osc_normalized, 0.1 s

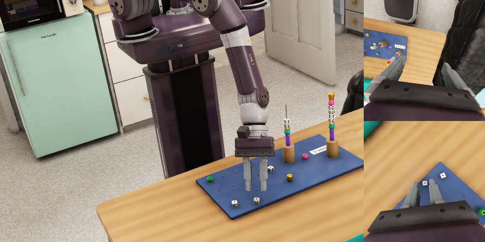R 523 -92 53, 42 -30 -85, -58 -81 0, 27. L 343 364 350, 0 0 -100, 0 100 0, 94. Base. Camera 1474 -589 778, -85 30 -43, 39 91 -15

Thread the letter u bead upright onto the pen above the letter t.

[0.006, -0.004, -0.011, 0.009, -0.006, -0.043, 0.43, 0.000, 0.000, 0.000, 0.000, 0.000, 0.000, -1.00, 0.000, 0.000, 0.000]
